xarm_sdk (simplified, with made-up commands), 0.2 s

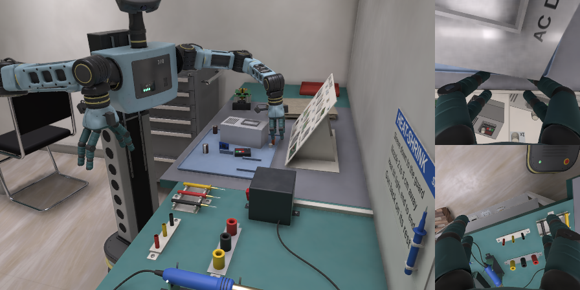R 380 -425 219, 0 0 -100, 0 100 0, 112, tips 19 -66 131, 19 66 131, -19 66 131, -19 -66 131. L 509 317 49, 12 5 -99, -38 92 0, 51, tips 19 34 131, 19 -33 131, -19 -34 131, -19 34 131. Base. Camera 1098 -873 602, -55 72 -42, 80 60 -2
right.set_servo_cartesian([379.7, -424.5, 219.1, 179.9, -0.1, -180.0])
right.set_gripper_position(850)
right.move_thumb(18.6, -65.9, 131.2)
right.move_index(18.6, 65.7, 131.2)
right.move_middle(-18.6, 65.7, 131.2)
right.move_ring(-18.6, -65.7, 131.2)
left.set_servo_cartesian([509.5, 316.8, 49.3, 179.9, 7.6, -157.5])
left.set_gripper_position(386)
left.move_thumb(18.7, 33.6, 130.8)
left.move_index(18.6, -33.3, 130.7)
left.move_middle(-18.6, -33.7, 131.2)
left.move_ring(-18.6, 33.8, 130.8)
base.move(0.0, 0.0, 0.0)

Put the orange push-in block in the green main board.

right.set_servo_cartesian([379.6, -424.4, 219.1, 179.9, -0.2, -180.0])
left.set_servo_cartesian([509.7, 317.1, 32.5, 179.9, 7.8, -157.6])
left.set_gripper_position(390)
left.move_thumb(18.7, 33.5, 130.8)
left.move_index(18.6, -33.6, 130.8)
left.move_middle(-18.6, -34.1, 131.2)
left.move_ring(-18.6, 34.2, 130.9)
